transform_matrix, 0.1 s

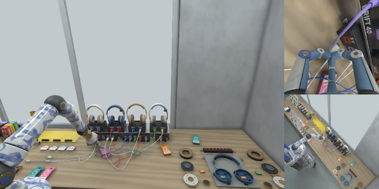R 686 -80 30, 54 -7 -84, 38 -87 31, 1, tips 0 -10 132, 6 3 131, -8 6 133. Base. Camera -289 -551 784, 94 8 -33, 7 -100 -4
matrix: 0.752 0.375 0.542 0.686 0.483 -0.873 -0.065 -0.080 0.448 0.311 -0.838 0.030; gripper: 0.001; thumb: 0.000 -0.010 0.132; index: 0.006 0.003 0.131; middle: -0.008 0.006 0.133
base: 0.000 0.000 0.000

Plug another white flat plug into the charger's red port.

matrix: 0.692 0.309 0.653 0.690 0.445 -0.894 -0.048 -0.079 0.569 0.324 -0.756 0.031; gripper: 0.000; thumb: 0.000 -0.007 0.131; index: 0.004 0.002 0.130; middle: -0.004 0.002 0.129
